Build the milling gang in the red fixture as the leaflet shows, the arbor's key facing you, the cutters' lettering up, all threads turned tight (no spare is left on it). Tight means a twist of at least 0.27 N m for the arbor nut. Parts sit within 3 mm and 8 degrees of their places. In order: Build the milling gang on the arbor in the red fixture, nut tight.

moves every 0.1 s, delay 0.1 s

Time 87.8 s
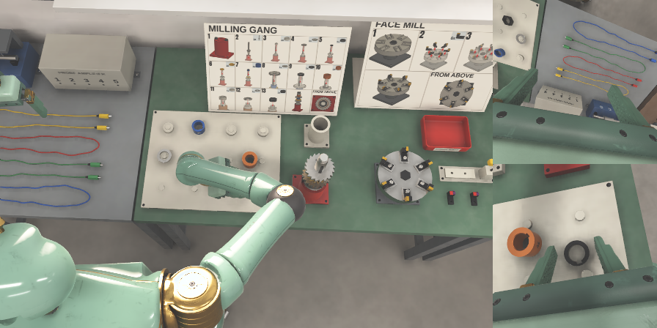C570 R493821353562579501502500400059e518751320 L367723367499600500400499496110e316678316

hold
hold
R500499499500500500460
R500500499500500500460
R500500500500500500460
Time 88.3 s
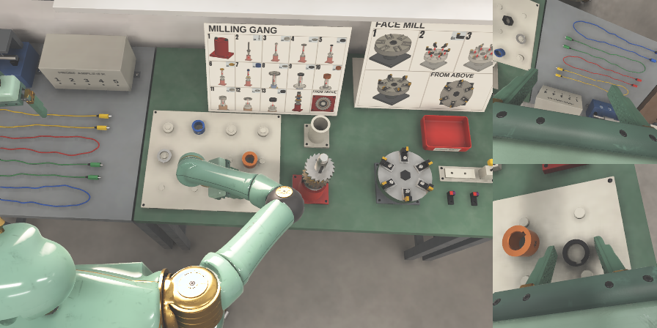C570 R493822353562579501502500400057e518752320 L367723367499600500400499496110e316678316

R500500500500500500490
R500497500500499500490
R500486500500497500490
R501473500500494500500
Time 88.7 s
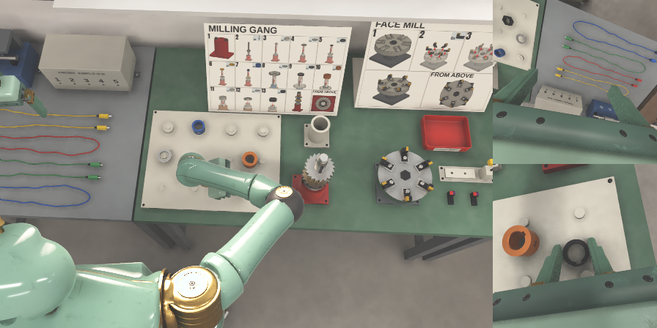C570 R493822353562579502503500400040e518752320 L367723367499600500400499496110e316678316

R505462501500492500500
R510456502500490500500
R513460503500486499500
R515467503500483499500
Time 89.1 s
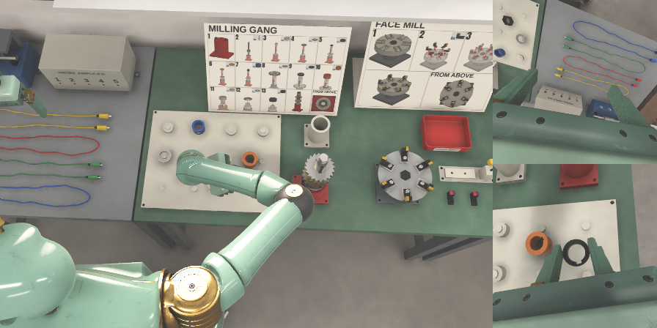C570 R495807354560579509514501401040e524743319 L367723367499600500400499496110e316678316

R517469504500482499500e523491476
R520468504500482499500
R521468504500482499500
R521468505501482499500
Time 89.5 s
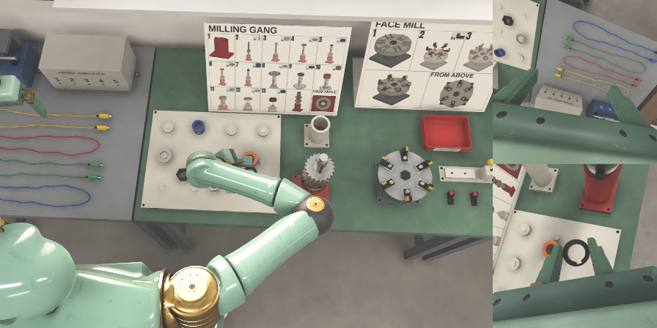C570 R502793355556579524539500408040e534738309 L367723367499600500400499496110e316678316

R522467506501482500500
R524465507500482500500
R524465508500482499500
R524465507501481499500
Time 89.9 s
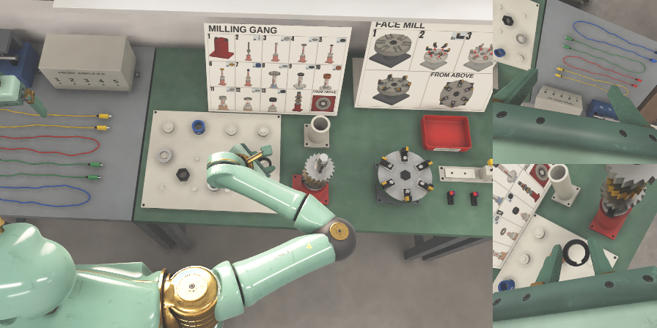C570 R511779358548579538562500422040e543730294 L367723367499600500400499496110e316678316

R522466504501481500500
R520466499500482500500
R518466494500482499500
R516468491500481499500
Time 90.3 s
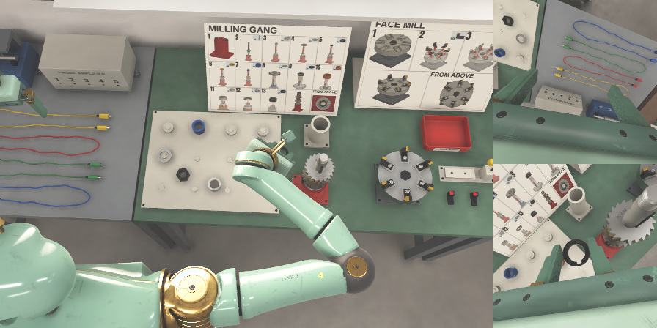C570 R521765360536579550581500441040e548722277 L367723367499600500400499496110e316678316

R517473490500481500500
R521478490500482500500
R532485490500483500500
R540492491501484499500e495499462
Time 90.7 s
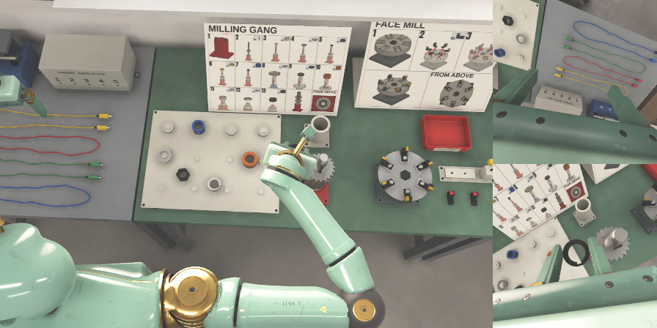C570 R529753356521579557594500465040e548715259 L367723367499600500400499496110e316678316

R538498493501488499500
R529501495500491499500
R515502498
hold
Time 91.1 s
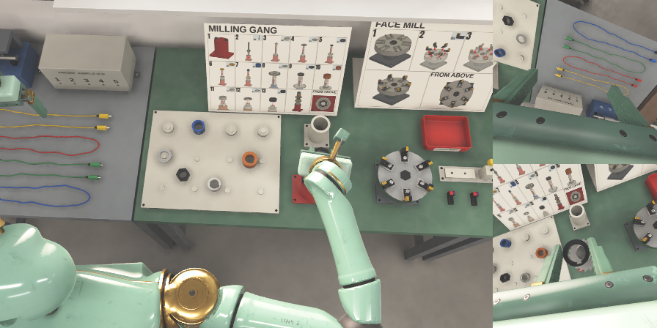C570 R544751352510579561599500483040e546715248 L367723367499600500400499496110e316678316

R500500500
R500499499
R500501499
R499508500
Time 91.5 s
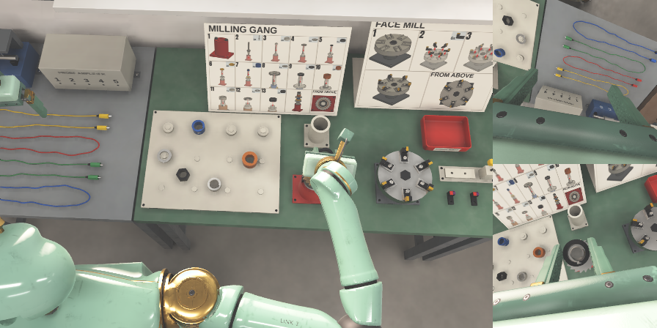C570 R545752352510579561599500484040e546715247 L367723367499600500400499496110e316678316

R499516501
R499519501
R499517500
R500516499
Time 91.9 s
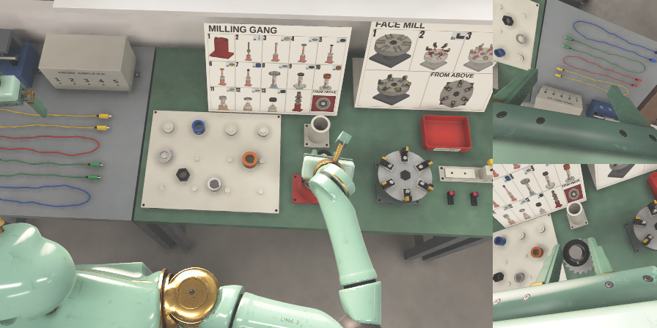C570 R545757353510579561599500484040e546715248 L367723367499600500400499496110e316678316

R500516499
R500521500
R499525500
R500521500e501505501
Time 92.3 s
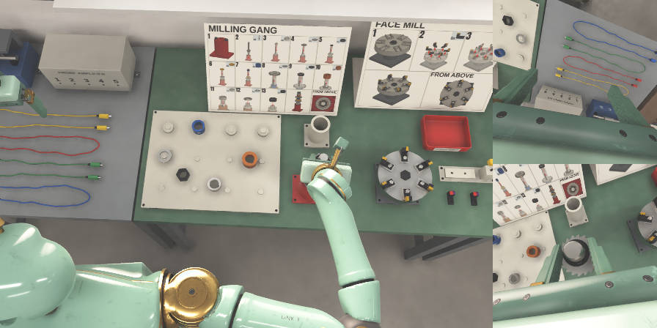C570 R545765353510579561599500484040e546715248 L367723367499600500400499496110e316678316

R500513499
R500505499
hold
hold
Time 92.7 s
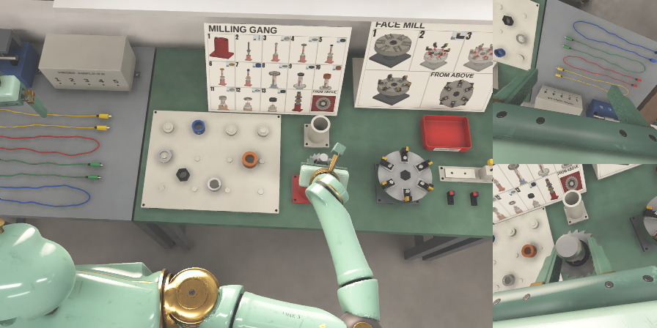C570 R545772353510579561599500484040e547717248 L367723367499600500400499496110e316678316

hold
R500500500500499500515
R500497500
R500487499
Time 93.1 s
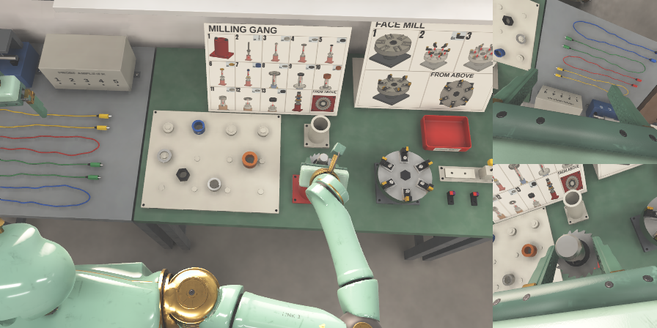C570 R545772353509579561599500485055e547717248 L367723367499600500400499496110e316678316

R500476499
R500462499
R497455501500500500511
R485461506
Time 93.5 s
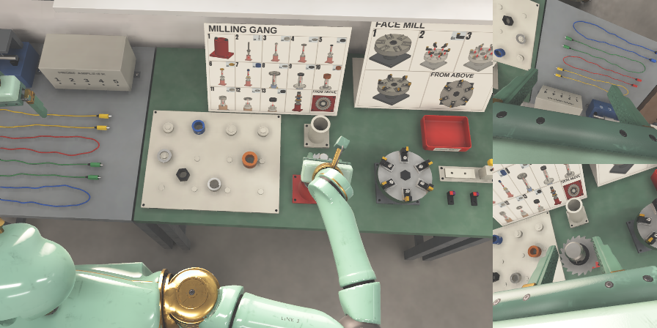C570 R545759353509579561599500485065e546715247 L367723367499600500400499496110e316678316

R472474513
R461488519e505506533
R456499522
R455509522
